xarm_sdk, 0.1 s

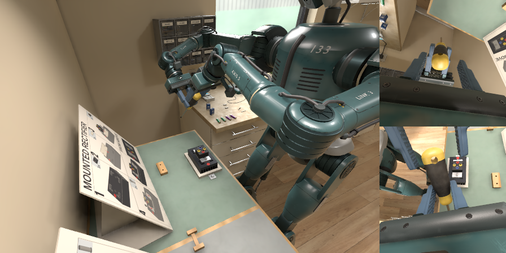R 389 -222 203, -20 70 -68, 97 26 -1, 31. L 383 -181 250, 18 -62 -77, 96 27 1, 63. Base. Camera 647 416 528, -31 -79 -54, -92 39 -5
right.set_servo_cartesian([389.3, -221.9, 203.1, -178.9, -46.9, 104.1])
right.set_gripper_position(236)
left.set_servo_cartesian([383.4, -180.9, 250.2, 179.5, 39.9, 105.0])
left.set_gripper_position(483)
base.move(0.0, 0.0, 0.0)

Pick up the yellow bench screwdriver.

right.set_servo_cartesian([389.3, -222.0, 203.4, -178.9, -46.9, 104.1])
right.set_gripper_position(176)
left.set_servo_cartesian([382.4, -186.2, 244.2, 179.5, 39.9, 105.0])
left.set_gripper_position(390)
base.move(-0.1, 0.1, 0.0)
